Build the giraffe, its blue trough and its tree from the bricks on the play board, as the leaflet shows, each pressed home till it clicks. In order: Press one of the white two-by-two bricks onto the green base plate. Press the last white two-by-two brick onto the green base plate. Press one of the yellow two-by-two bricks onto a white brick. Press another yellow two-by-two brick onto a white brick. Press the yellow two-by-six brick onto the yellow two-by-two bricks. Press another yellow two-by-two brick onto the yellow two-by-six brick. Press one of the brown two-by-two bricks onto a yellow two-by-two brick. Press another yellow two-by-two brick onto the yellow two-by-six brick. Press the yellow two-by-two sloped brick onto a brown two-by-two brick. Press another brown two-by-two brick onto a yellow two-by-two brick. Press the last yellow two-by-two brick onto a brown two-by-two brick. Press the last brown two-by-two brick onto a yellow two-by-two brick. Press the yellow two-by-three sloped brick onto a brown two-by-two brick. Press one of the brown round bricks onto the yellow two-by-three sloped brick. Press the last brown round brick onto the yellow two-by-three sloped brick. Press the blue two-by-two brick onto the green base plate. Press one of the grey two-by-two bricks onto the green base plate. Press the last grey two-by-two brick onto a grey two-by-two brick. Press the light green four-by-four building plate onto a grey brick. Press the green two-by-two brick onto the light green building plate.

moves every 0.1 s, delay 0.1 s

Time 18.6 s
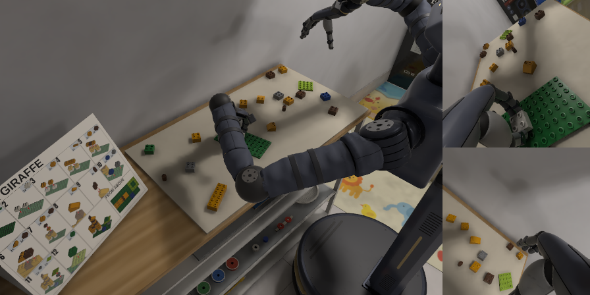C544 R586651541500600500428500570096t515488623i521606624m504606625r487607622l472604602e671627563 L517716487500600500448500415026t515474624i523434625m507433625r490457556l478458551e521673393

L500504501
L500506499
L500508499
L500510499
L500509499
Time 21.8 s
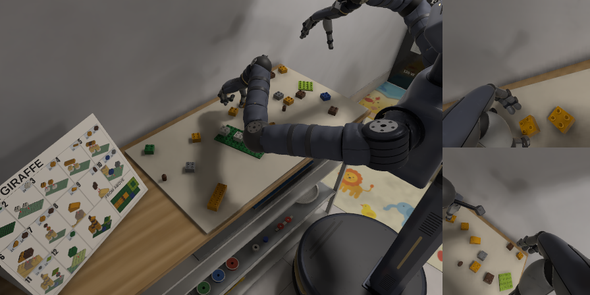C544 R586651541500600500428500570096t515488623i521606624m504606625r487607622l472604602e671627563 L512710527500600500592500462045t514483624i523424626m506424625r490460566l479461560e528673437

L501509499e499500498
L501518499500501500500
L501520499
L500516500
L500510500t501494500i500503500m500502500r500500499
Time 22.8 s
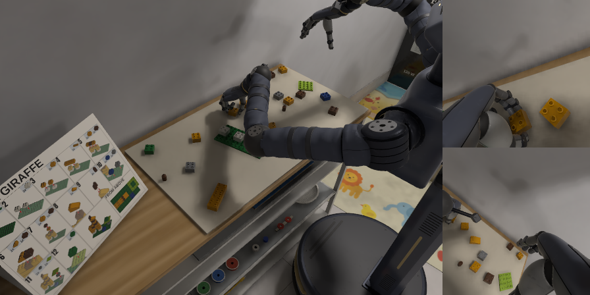C544 R586651541500600500428500570096t515488623i521606624m504606625r487607622l472604602e671627563 L513719526500600500592500461031t515476624i523431626m506431625r490460567l479461560e528676436

Lt500496500i500506500m500505500
Lt500495499i500503499m500502499r500500499
Lt501484496i499507498m500506498r500500497l500499498
Lt502473491i499511496m499510495l501500497
Lt503472490i499513496m499512495r500500497l501500497
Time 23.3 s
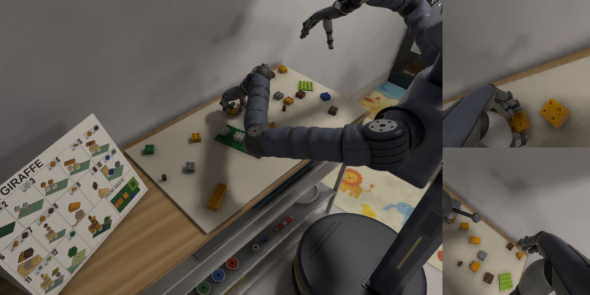C544 R586651541500600500428500570096t515488623i521606624m504606625r487607622l472604602e671627563 L513719526500600500592500461027t515474624i523433625m506433625r490460564l479461558e528676436

Lt503472491i498515496m499514495r500500497l501499497
Lr500500497l501500498
L500498500r500500497l500500498
L499490499t503472490i499515495m500513495r500500497l500500498
L498481496500501500500
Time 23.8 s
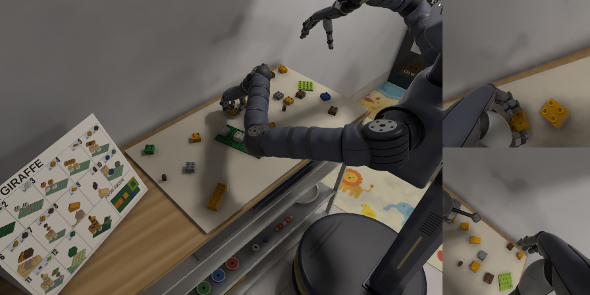C544 R586651541500600500428500570096t515488623i521606624m504606625r487607622l472604602e671627563 L513717526500600500592500461026t515474624i523433626m506433625r490460560l479460554e528675435

L495473482500503500500r500499497l500499498
L490471466500505500500
L485476453500506500500
L483484446500507500500r499499499l500499499e484491443
L485495450500507500500e489493445
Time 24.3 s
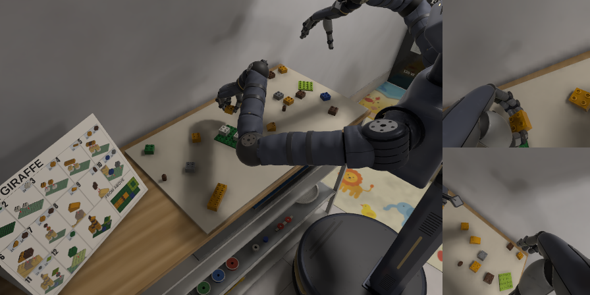C544 R586651541500600500428500570096t515488623i521606624m504606625r487607622l472604602e671627563 L507704508500600500588501453026t515474624i524434625m506433625r490459557l479459552e521670416

L488505460499505500500
L493513476499503499500r500498499
L496514489
L499510496500501500500
hold
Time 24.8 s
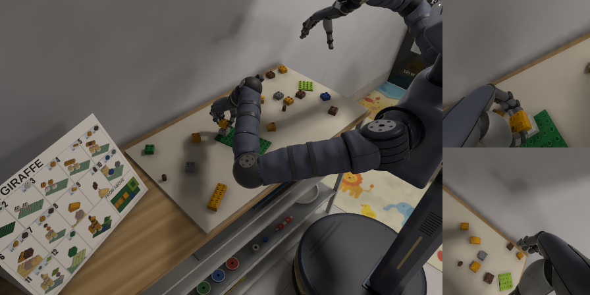C544 R586651541500600500428500570096t515488623i521606624m504606625r487607622l472604602e671627563 L503709496500600500585500448026t515474624i524434625m506433625r490457556l478458551e520671402

L500500500
hold
hold
L500502500500499500500
L500504500
L500506500
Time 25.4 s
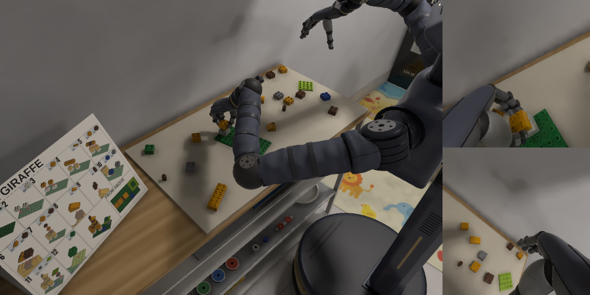C544 R586651541500600500428500570096t515488623i521606624m504606625r487607622l472604602e671627563 L503709496500600500585500448026t515474624i524434625m506433625r490457556l478458551e520671402

L499505500
L500503499
L502501499t504472490
L502501500
L501501502
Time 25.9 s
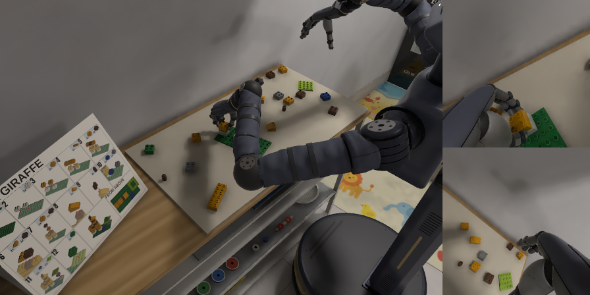C544 R586651541500600500428500570096t515488623i521606624m504606625r487607622l472604602e671627563 L503711495500600500586500448026t515474624i524433625m506433625r490457556l478458551e520672402

L500503501
L500506500
L499508499
L499510499
hold
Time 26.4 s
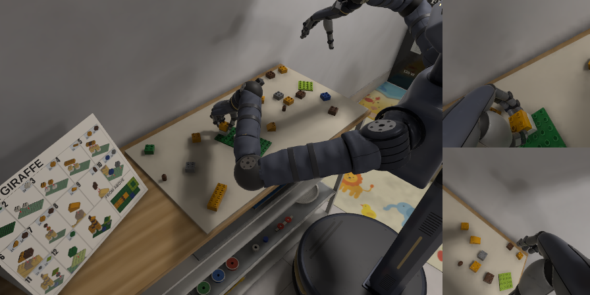C544 R586651541500600500428500570096t515488623i521606624m504606625r487607622l472604602e671627563 L503712496499600501585501448026t515474624i524434625m506433625r490457556l478458551e520673402

hold
L500504499t503478494i498511497m500510497
L500501499t501493498i499504499m500503499
L500500499t500501500i500499500m500499500
L500498499t500502500i500498500m500498500
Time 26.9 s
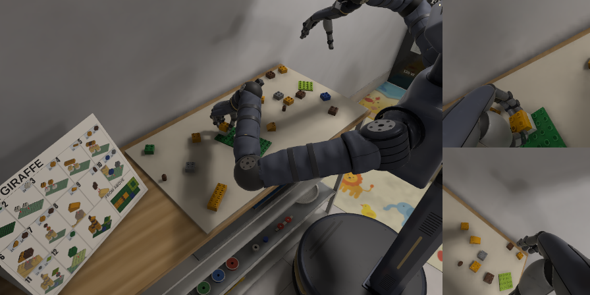C544 R586651541500600500428500570096t515488623i521606624m504606625r487607622l472604602e671627563 L503712496500600500585500448027t515475624i524433625m507433625r490457556l478458551e520673402

L500488499t500503500i500497500m500497500
L499477500t500504500i500496500m500496500
L496470499500504500500t500507500i500493500m500493500r500502504l500500503
L491471497500510500500t500505500r500501503l500501503
L479481493500520500500r500502506l501502506e497485482
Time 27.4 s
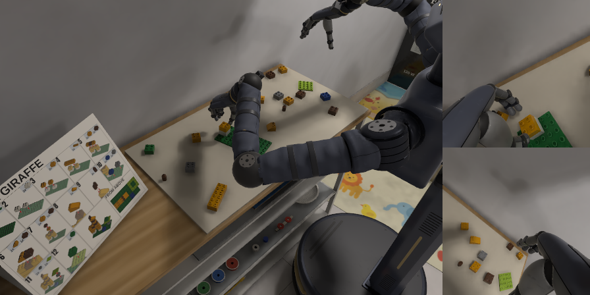C544 R586651541500600500428500570096t515488623i521606624m504606625r487607622l472604602e671627563 L501701495500600500582500442043t515483624i524425625m507425625r490458559l478459553e519668401

L468493490500529499500r500501504
L462502488500534499500r500500504l500500503
L462508488500536500500r500500502l500500502
L465514489501533500500t500499500r500500502
L470518491501528500500r500500502
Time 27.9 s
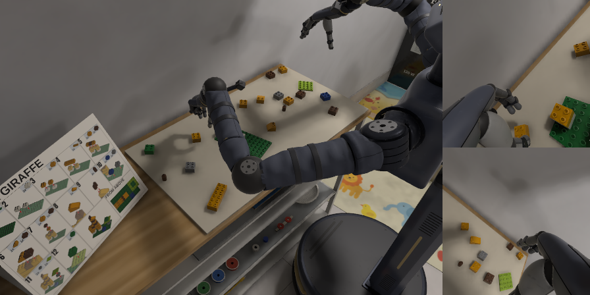C544 R586651541500600500428500570096t515488623i521606624m504606625r487607622l472604602e671627563 L483702489501600499535499406045t515483624i524424625m507424625r490459564l478461559e519666393

L480519494501519501500r500500502l501500501
L490518497501511501500r500501501
L496512498
hold
hold
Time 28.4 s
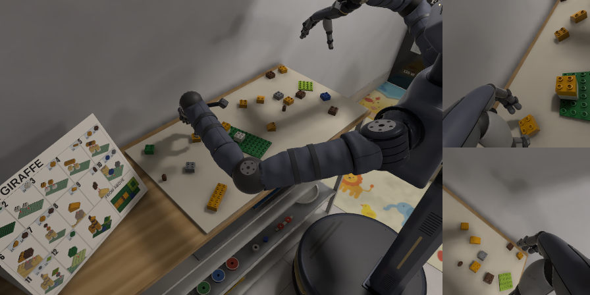C544 R586651541500600500428500570096t515488623i521606624m504606625r487607622l472604602e671627563 L477710487500600500517500401044t515483624i524424625m507424625r490460566l479461559e519668396

L500509500
L499518499
L499520499500499500500
L500516500
L500510500t500495500i500503500m499502500
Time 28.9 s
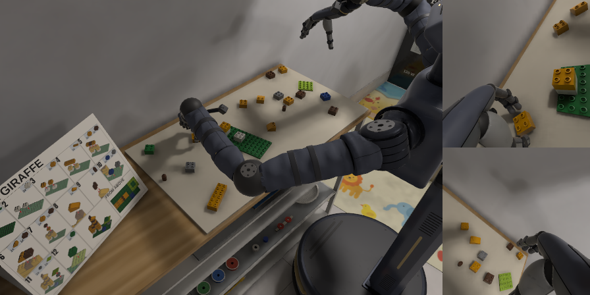C544 R586651541500600500428500570096t515488623i521606624m504606625r487607622l472604602e671627563 L477717487500600500518500402044t515482624i524424625m507424625r490460566l479461559e520671396

L500505500t500497500i500504500m500503500
Lt500496500i500505500m500505500
Lt500496500i500505500m500505500
Li500505500m500505500
Lt500497500i500505500m500505500
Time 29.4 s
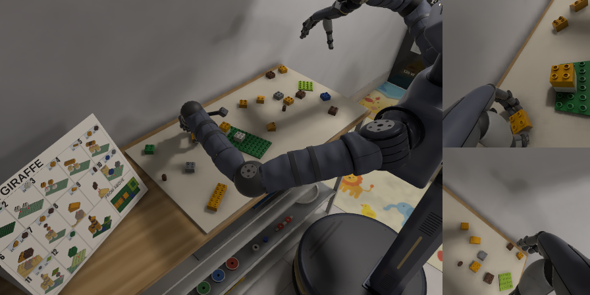C544 R586651541500600500428500570096t515488623i521606624m504606625r487607622l472604602e671627563 L477718487500600500518500402031t515477624i524431625m506430625r490460566l479461559e520672396

Lt500496500i500505500m500505500
Lt500501500i500501500m500502500
Lt500490498i499505499m500504499r500500499l500500499
Lt502478494i498510497m499508496r500500497l500500497
Lt503471490i498514495m499512494
Lr500500497l501500497
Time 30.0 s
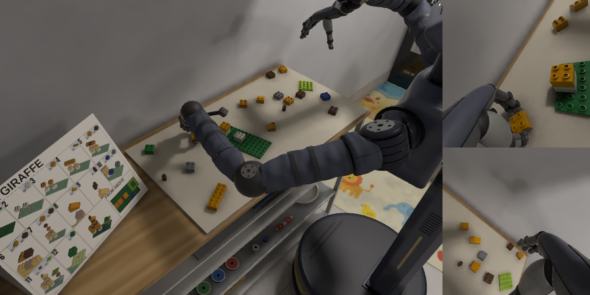C544 R586651541500600500428500570096t515488623i521606624m504606625r487607622l472604602e671627563 L477718487500600500518500402027t515475624i524434626m506433625r490460565l479461558e520672396

Lt503472490i498515495m500513495r500500497
L500499500t502473491l501500498
L501490500r500500497l500500498
L504480500500502500500
L516473499500509500500r500499497l500500498e497488495
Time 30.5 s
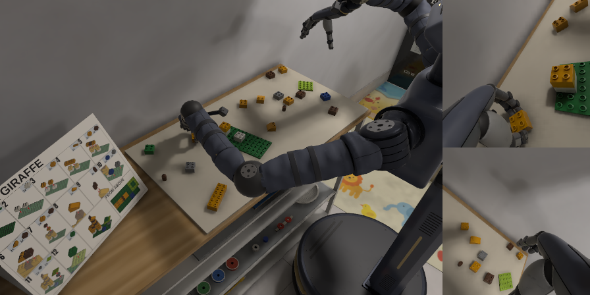C544 R586651541500600500428500570096t515488623i521606624m504606625r487607622l472604602e671627563 L477716487500600500517500402026t515474624i523434625m507433625r490460560l479460554e520671395

L531471500500516500500
L543474500500522500500
L551481499499526499500r499499499l500499499
L554489500499529499500
L553496500500529499500
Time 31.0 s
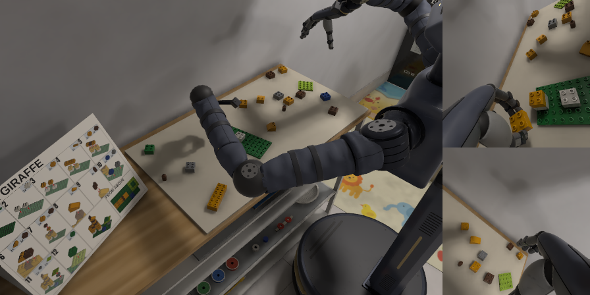C544 R586651541500600500428500570096t515488623i521606624m504606625r487607622l472604602e671627563 L494703487499600500486500401026t515474624i523434625m507433625r490459557l479460552e519667392

L547504500500525499500r500499499l500499499
L538511500500519499500
L523516500500512499500
L511517500500506499500
L504511500
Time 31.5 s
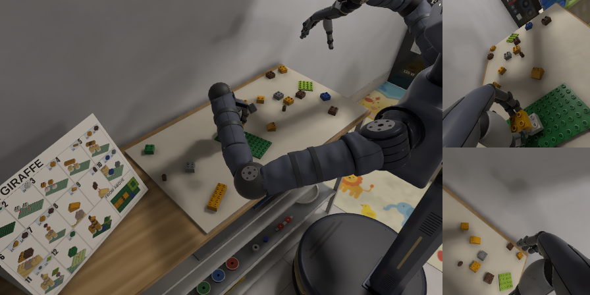C544 R586651541500600500428500570096t515488623i521606624m504606625r487607622l472604602e671627563 L516707487500600500448500414026t515474624i523434625m507433625r490458556l478459551e520671393

hold
hold
hold
L500502500
L501504500
L500505500
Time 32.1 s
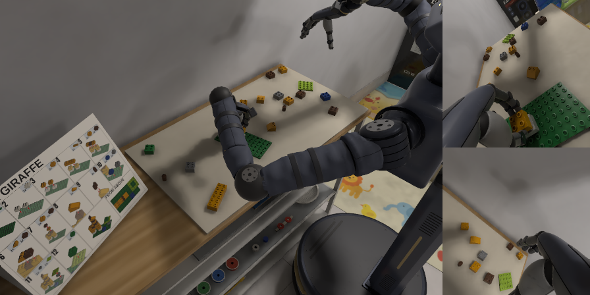C544 R586651541500600500428500570096t515488623i521606624m504606625r487607622l472604602e671627563 L517709487500600500447500415026t515474624i523434625m507433625r490458556l478459551e521672393

L499505500
L500503499
L502501499e499497498
L502502500
L501502502
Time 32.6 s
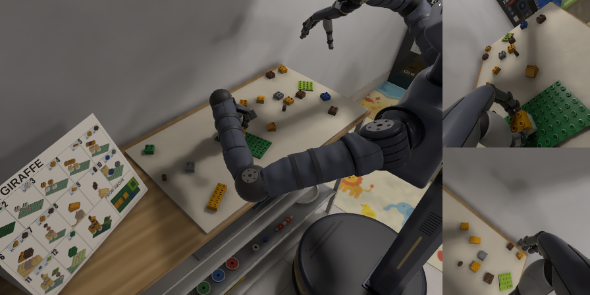C544 R586651541500600500428500570096t515488623i521606624m504606625r487607622l472604602e671627563 L517711487500600500448500415026t515474624i523434625m507433625r490458556l478459551e521672392

L501504501
L500507500
L500508499
L500510499499500500500
hold
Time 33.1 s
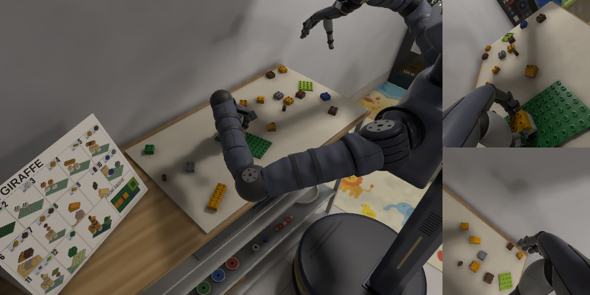C544 R586651541500600500428500570096t515488623i521606624m504606625r487607622l472604602e671627563 L517712487500600501448500415026t515474624i523434625m507433625r490458556l478459551e521672392

hold
L500504499t502479494i499511497m499510497r500499500
L500501499t501493498i500504499m500503499
L500500499t500501500i500499500m500499500r500501500
L500498499t500502500i500498500m500498500r500501500
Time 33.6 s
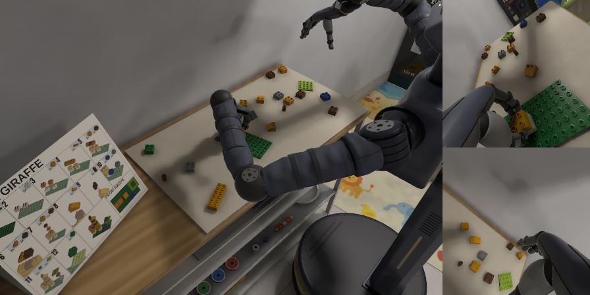C544 R586651541500600500428500570096t515488623i521606624m504606625r487607622l472604602e671627563 L517712487500600500448500415028t515476624i524433625m506432625r490458556l478459551e521672392

L500489499t500503500i500497500m500497500
L499479497500498500500t500504500i500496500m500496500
L496476486500489500500t500506500i500493500m500493500r500500503l500500503
L492479473500480500500r500501503l500501503
L489484461500472500500r500501507l501502506
